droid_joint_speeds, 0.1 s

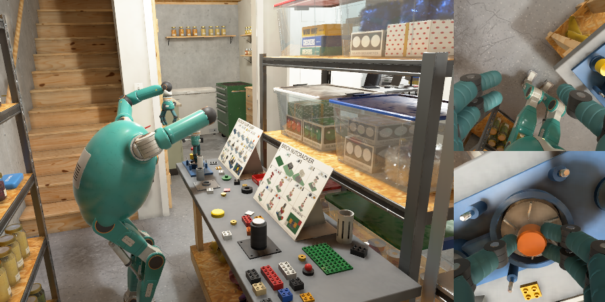R joints 134 34 -95 95 110 -73 27, 444 62 65, -1 2 -100, 53 85 1, 21, tips 0 -19 145, 12 19 146, -12 19 146. L joints 148 103 -94 113 -62 106 -16, 395 351 243, -1 0 -100, 51 -86 0, 55, tips 0 37 146, 12 -35 146, -12 -35 146. Torso joints 382. Base. Camera -364 -1797 683, 46 84 -27, 87 -49 -3

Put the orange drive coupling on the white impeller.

[-0.03, -0.01, -0.01, 0.00, -0.03, 0.02, 0.01, 0.95, 0.000, 0.000, 0.000, 0.000, 0.000, 0.000, 0.000, 0.000, 0.000, 0.00, 0.00, 0.00, 0.00, 0.00, 0.00, 0.00, 0.56, 0.000, 0.000, 0.000, 0.000, 0.000, 0.000, 0.000, 0.000, 0.000, 0.000, 0.000, 0.000, 0.00]
